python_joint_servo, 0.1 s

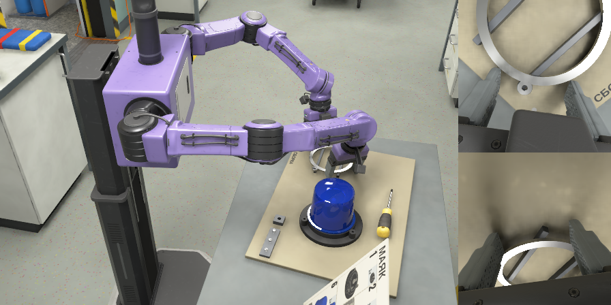R joints 93 7 65 54 100 80 84, 593 -1 881, -9 24 -97, -93 -37 0, 79. L joints 87 44 80 96 -68 -75 4, 539 135 881, 9 -25 -96, -93 -37 0, 79. Torso joints 754. Base. Camera 388 -1187 1864, -9 79 -61, 100 9 -3
right.servo_j([1.630, 0.115, 1.139, 0.939, 1.741, 1.398, 1.472])
right.gripper.move(0.079)
left.servo_j([1.524, 0.773, 1.390, 1.684, -1.182, -1.306, 0.065])
left.gripper.move(0.079)
torso.move(0.754)
base.move(0.000, 0.000, 0.000)

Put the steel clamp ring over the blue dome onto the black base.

right.servo_j([1.628, 0.104, 1.140, 0.933, 1.741, 1.398, 1.476])
right.gripper.move(0.078)
left.servo_j([1.525, 0.760, 1.389, 1.674, -1.181, -1.305, 0.068])
left.gripper.move(0.078)
